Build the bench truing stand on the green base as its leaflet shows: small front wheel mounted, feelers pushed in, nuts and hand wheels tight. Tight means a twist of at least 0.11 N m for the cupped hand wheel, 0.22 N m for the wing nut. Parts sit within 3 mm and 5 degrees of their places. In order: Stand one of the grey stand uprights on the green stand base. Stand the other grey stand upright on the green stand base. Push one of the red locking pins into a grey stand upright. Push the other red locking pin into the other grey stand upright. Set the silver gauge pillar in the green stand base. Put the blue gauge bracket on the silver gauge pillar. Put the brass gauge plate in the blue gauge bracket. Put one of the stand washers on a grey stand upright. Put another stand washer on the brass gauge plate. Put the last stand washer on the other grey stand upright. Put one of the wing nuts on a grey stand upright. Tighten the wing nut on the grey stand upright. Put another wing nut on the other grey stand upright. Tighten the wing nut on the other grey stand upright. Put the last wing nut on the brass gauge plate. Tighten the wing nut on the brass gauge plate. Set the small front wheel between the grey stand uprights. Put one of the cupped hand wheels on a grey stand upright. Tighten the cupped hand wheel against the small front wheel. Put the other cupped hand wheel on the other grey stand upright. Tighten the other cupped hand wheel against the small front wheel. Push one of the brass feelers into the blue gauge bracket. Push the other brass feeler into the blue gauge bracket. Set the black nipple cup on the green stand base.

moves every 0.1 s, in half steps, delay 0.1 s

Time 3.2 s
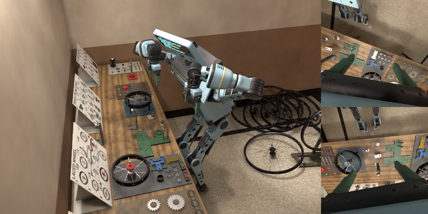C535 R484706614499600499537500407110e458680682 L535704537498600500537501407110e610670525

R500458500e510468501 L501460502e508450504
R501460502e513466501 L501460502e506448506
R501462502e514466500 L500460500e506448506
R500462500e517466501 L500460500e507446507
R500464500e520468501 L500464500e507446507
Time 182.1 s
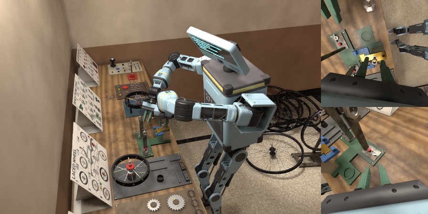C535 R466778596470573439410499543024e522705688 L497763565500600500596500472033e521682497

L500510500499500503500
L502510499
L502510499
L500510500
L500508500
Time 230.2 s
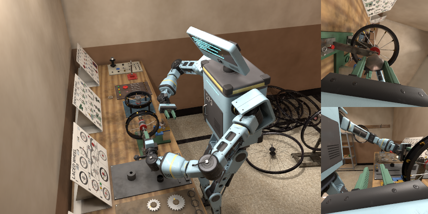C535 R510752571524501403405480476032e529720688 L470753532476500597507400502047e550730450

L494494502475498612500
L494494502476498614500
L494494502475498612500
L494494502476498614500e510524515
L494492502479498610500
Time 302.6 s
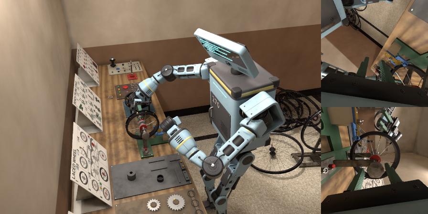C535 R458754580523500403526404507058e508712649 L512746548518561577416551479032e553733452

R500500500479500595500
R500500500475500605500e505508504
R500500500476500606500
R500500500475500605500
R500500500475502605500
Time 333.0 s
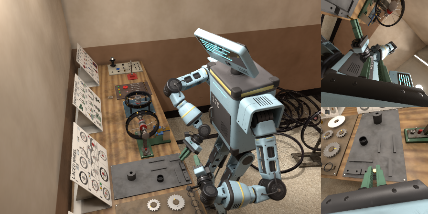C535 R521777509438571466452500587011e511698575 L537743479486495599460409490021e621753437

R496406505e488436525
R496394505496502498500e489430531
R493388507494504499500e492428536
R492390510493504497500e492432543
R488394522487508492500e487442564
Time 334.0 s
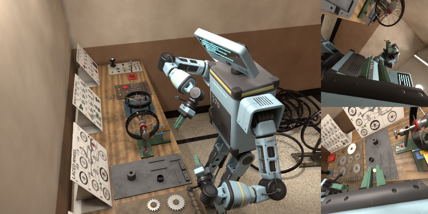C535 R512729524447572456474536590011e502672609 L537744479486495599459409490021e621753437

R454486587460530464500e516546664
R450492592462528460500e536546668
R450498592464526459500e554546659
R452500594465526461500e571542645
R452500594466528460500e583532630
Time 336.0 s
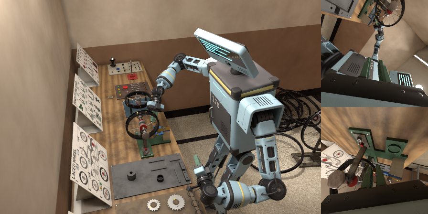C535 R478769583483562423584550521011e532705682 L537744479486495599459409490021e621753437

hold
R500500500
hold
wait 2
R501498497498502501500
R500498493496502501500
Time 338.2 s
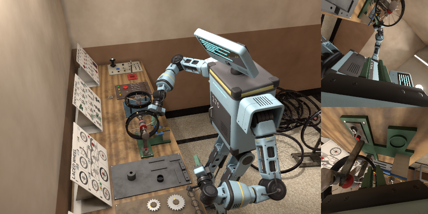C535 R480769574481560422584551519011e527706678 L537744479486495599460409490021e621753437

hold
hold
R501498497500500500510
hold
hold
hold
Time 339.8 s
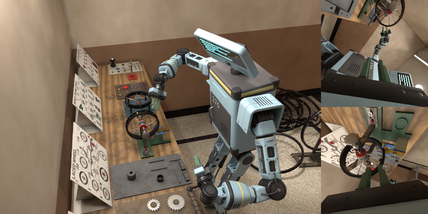C535 R483737579481561423579556525021e536697686 L537744479486495599460409490021e621753437

R543444441519466536500
R551466436521462539500
R553482432521460539500
R549484429522460541500
R543488424522458541500
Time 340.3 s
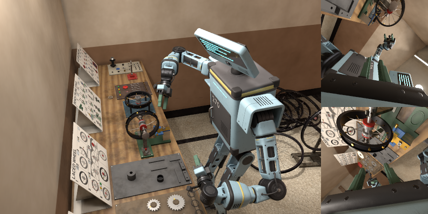C535 R496726562484569429543570558054e526690678 L537744479486495599459409490021e621753437

R532492414521458539500e432468418
R522498406520456537500e432466403
R515500402519454536500e438468390
R510500398520454535500e447468382
R505502399520456535500e459470379
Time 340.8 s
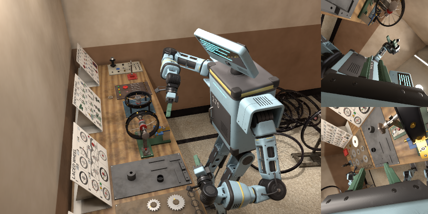C535 R503725538485576436489563577054e509682653 L537744479486495599459409490021e621753437

R504502397519454536500e470472378
R496508400519452536500e480478382
R485512404519452533500
R471516409520452530500
R462520410520450530500
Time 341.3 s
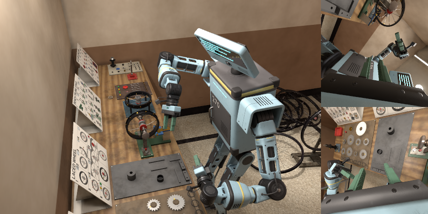C535 R502726510486582445438536570054e501675621 L537744479486495599459409490021e621753437

R458526410519448528500
R460536416516452528500
R465556428514458525500
R472578442512466518500
R480596463508478512500
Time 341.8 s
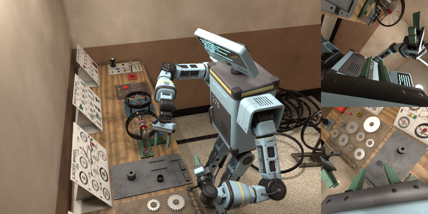C535 R493737488487587453408507538054e504681593 L537744479486495599459409490021e621753437

R490606481503488508500
R495610492501494504500
R499610496502496503500
R501606494
R499594496501498502500
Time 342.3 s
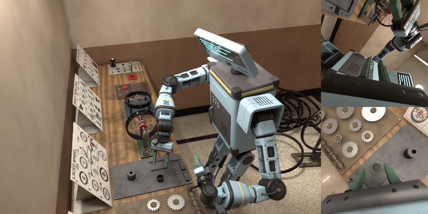C535 R491763483487588455404501529054e507697583 L537744479486495599459409490021e621753437

R501564497e508532487
R499536498e504514492
R500518500e502508496
R500508500500498500500
hold
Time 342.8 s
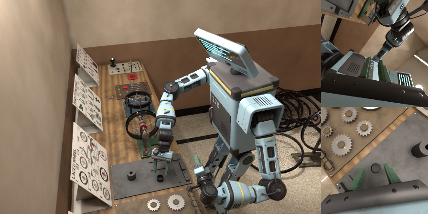C535 R491779482487588455404500528054e509706580 L537743479486495599460409490021e621753436

R500502500500500500500
hold
hold
hold
R501520502498500501500
R501538502497502502500
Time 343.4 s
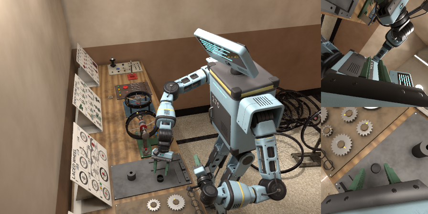C535 R491779482487588455404500528054e509706580 L537744479486495599460409490021e621753437

R501544502
R498534501
R501522502
hold
R500500500
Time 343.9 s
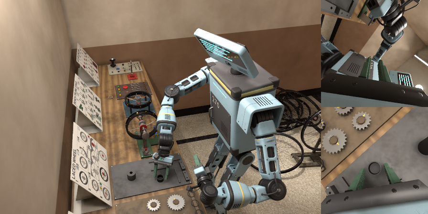C535 R491788482486588454404499528054e510712579 L537744479486495599459409490021e621753437

hold
R500500500500500500460
R500500500500500500460
R500500500500500500460
R500500500500500500462
hold
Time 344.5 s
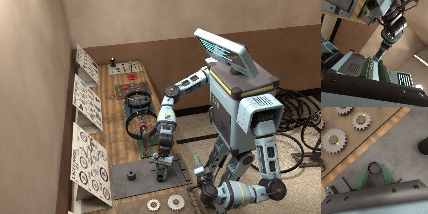C535 R491788482486587454404499528037e510712579 L537744479486495599460409490021e621753437

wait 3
R501478502
R504454507
R516434521500498500500
R532428539500496500500
R542422549500494500500
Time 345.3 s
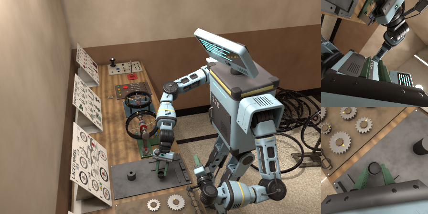C535 R492781484486587454404499528037e507706583 L537744479486495599460409490021e621753437

R547418553502494499500
R548418555502494499500e482432557
R549418556502492499500e488432558
R550418558502492499500e493438559
R548418559502492499500e498442559
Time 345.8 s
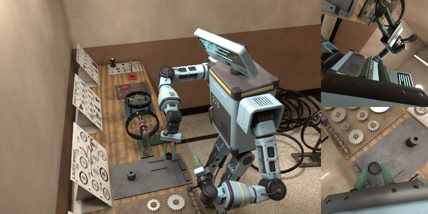C535 R504760498487587453403499523037e501688599 L537744479486495599459409490021e621753437

R544422564502492499500e500444562
R542426568501492497500e503448567
R539428575501490497500
R537430579502490499500
R533436583502490499500
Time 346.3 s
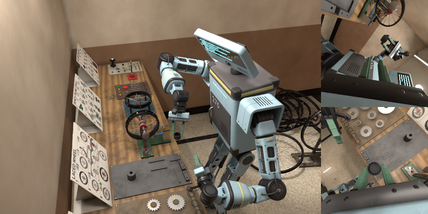C535 R517737517492588452401499515037e502673617 L537744479486495599460409490021e621753437

R529444588502488499500
R520456589503486498500
R511468591502486499500
R502482587502488499500e532506596
R495496584502488499500e536516591
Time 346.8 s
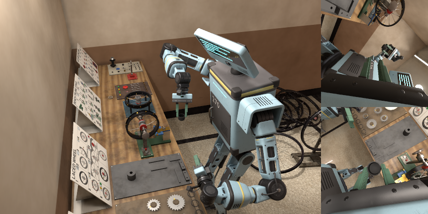C535 R523724539497588453400499505037e507669642 L537744479486495599460409490021e621753437

R483512588502486499500e541534595
R472528592502486499500e547548598
R461546590501486497500e548554588
R454556580499486498500e546552570
R450566569500488500500
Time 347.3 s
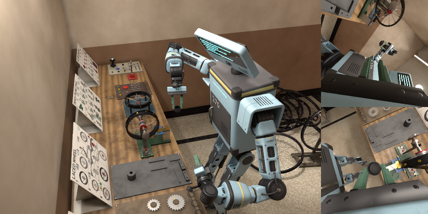C535 R518726563503588453400500493037e519678668 L537744479486495599459409490021e621753437

R446570559501490502500
R444578549502492499500
R442580543500492500500
R440582539500492500500
R440584539500492500500
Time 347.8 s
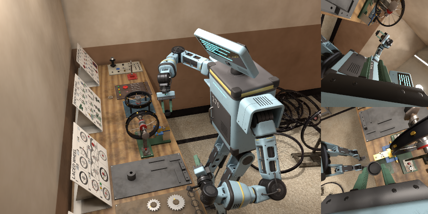C535 R501748580509588454402500482037e525690677 L537744479486495599459409490021e621753437

R445582533501494502500e492522491
R453580526501494502500e487520487
R469568508
R488562493500498500500
R499552479
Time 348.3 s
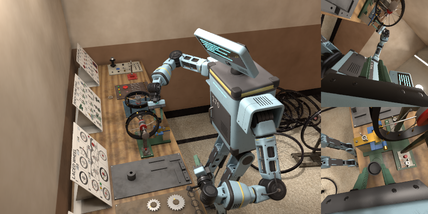C535 R488770588512588454403501477037e522698674 L537744479486495599459409490021e621753437

R505550475
R506542477
R503532483
R503520491
R502510496
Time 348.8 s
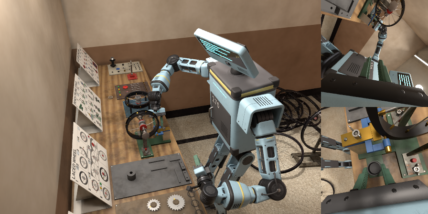C535 R488782582511588454403500476037e518703669 L537744479486495599460409490021e621753437

hold
hold
hold
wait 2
R499498498493500500500
R499494498483500499500
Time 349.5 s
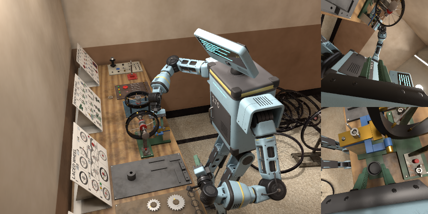C535 R489783581511588454403500476037e518704668 L537744479486495599459409490021e621753437

R501494497477500498500
R499494498477502498500
R499502498484502498500
R500508500
R500508500
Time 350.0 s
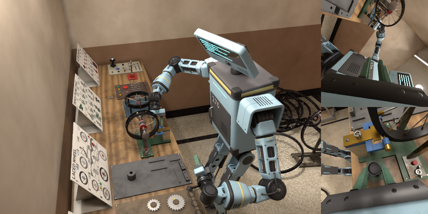C535 R488782581512579440403498477037e522707672 L537744479486495599460409490021e621753437

hold
hold
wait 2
R500502500499500503500
R500506500497498507500
R500510500496498508500
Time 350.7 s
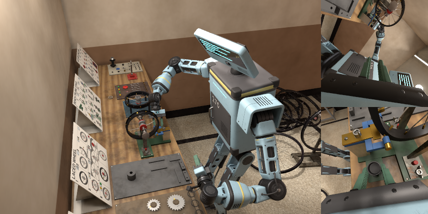C535 R488783581511579439403496477037e522708672 L537744479486495599460409490021e621753437

R498510501497500507500
R498510501498500504500
R501510502
R500510500
R499510498
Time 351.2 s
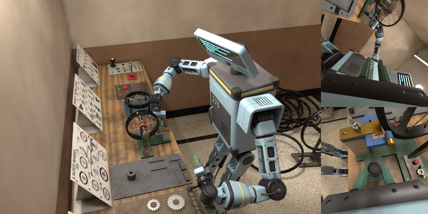C535 R488786581508578438403492477037e523709673 L537744479486495599460409490021e621753437

R500500500
hold
hold
hold
hold
hold
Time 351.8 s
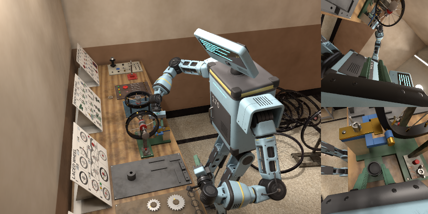C535 R488786581508578438403492477037e523709673 L537744479486495599459409490021e621753437

R499490498
R499484498
R500488500
hold
hold
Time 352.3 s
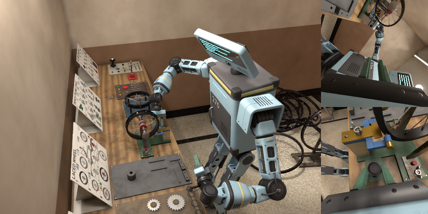C535 R488784581508578438403492477037e523709673 L537744479486495599460409490021e621753437

hold
hold
R500506500499500503500
R500510500499502506500
R502508499501502504500
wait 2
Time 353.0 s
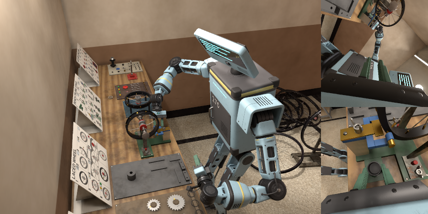C535 R488785581506578438403489477037e524709674 L537744479486495599460409490021e621753437

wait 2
R498504501
R500506500
R500508500
R500508500
hold
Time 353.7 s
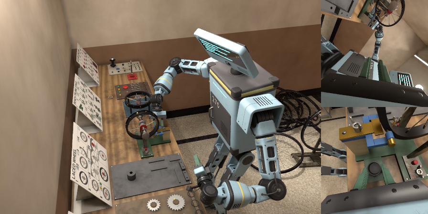C535 R488786581506578438403489477037e524709674 L537744479486495599460409490021e621753437

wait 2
R502508499
hold
R499508498
R498506501
R500506500
hold
R501506502
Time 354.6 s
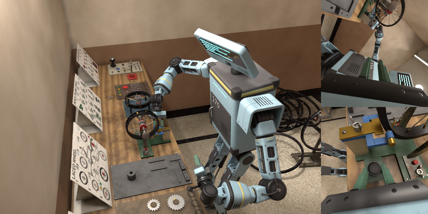C535 R488786581506578437403489477037e524709674 L537744479486495599459409490021e621753437

R503508501
R503506498
R502506499
R500508500
hold
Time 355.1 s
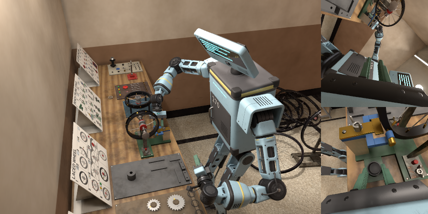C535 R488786581506578437403489478037e524709674 L537744479486495599460409490021e621753437

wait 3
R501506497
R501506494
R498508494
hold
R497506492
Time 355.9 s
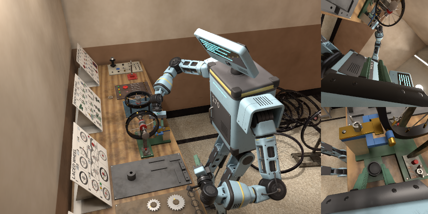C535 R488786581506578438403489477037e524709674 L537743479486495599460409490021e621753437

R496506493
R493506493
hold
R494506494499500503500
R496504498499498503500
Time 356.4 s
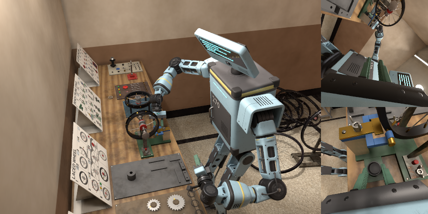C535 R488786581506578438403490477037e523710673 L538743479486495599460409490021e621753437

R499504498
R501506502500498500500
R502506503500498500500
R504506502500498500500
R504506502
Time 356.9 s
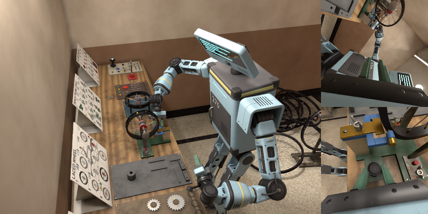C535 R488786582507578437404489475037e524710674 L537744479486495599460409490021e621753436

R501506502
hold
R501508502
hold
R501510502
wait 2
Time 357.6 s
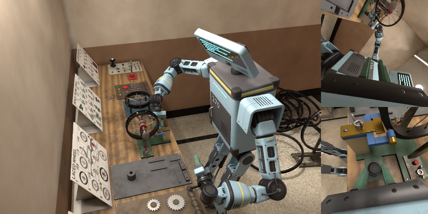C535 R488787582507577437404488475037e524710674 L537744479486495599460409490021e621753437

R501508502
hold
hold
R501506502
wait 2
R501508502
R503508501
hold
R500508500
hold
R498506501
R499506503
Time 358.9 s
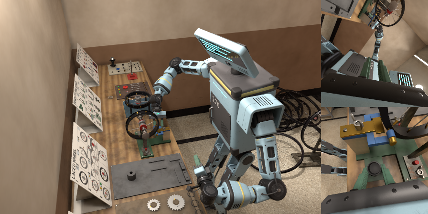C535 R488787582507578437404489475037e524710674 L537744479486495599460409490021e621753437

hold
R501508504500502500500
hold
R502508503
R505508504
R504508502
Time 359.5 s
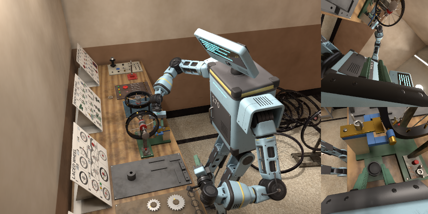C535 R488787582507577437404488476037e524710674 L537744479486495599460409490021e621753437

R506508501
R504508499
R506508498
R505508497
R502508496
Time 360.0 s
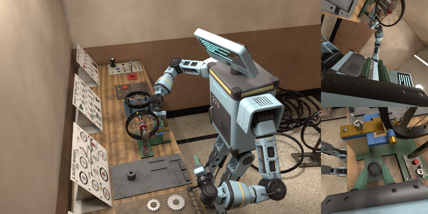C535 R488787582506577437404488476037e524710674 L537744479486495599459409490021e621753437

hold
R501506494
R498506494
hold
R498506497
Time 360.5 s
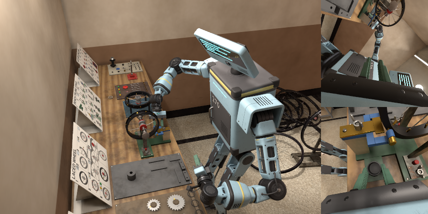C535 R488787582507578437404489476037e524710674 L537743479486495599460409490021e621753437

R495506496
hold
R494506499
R494506502
hold
hold
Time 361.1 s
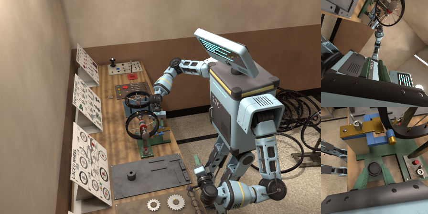C535 R488787582508577437404489475037e524710674 L537743479486495599460409490021e621753437

R495506503
R497508507
hold
R499506506
R500508507
R503508508
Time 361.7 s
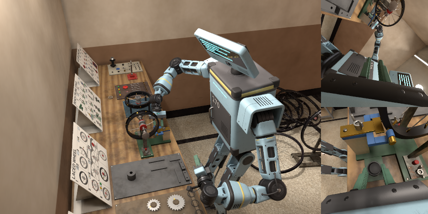C535 R488787582507577437404489475037e524710674 L537744479486495599460409490021e621753436

R504508507
R507508503
hold
R507510500
R509508496
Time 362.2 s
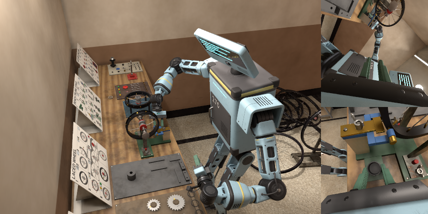C535 R488787582506577437404488476037e525710674 L537744479486495599459409490021e621753437

R509508496
R507508496
R504508499
hold
R503508501
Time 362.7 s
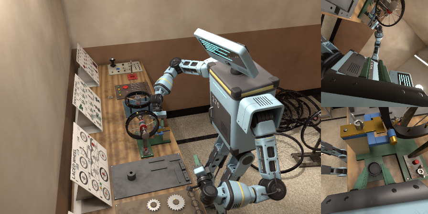C535 R489787582506577437404488476037e524710674 L537744479486495599459409490021e621753437

R503506501502500499500
R502508499502502499500
R502508496
hold
R501506494
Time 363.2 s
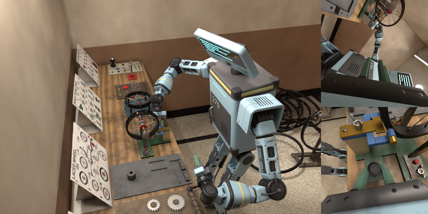C535 R489787582506578437403489477037e524710674 L537744479486495599460409490021e621753437

R498506494
R497506492
R497506492
R495506492
R492506491
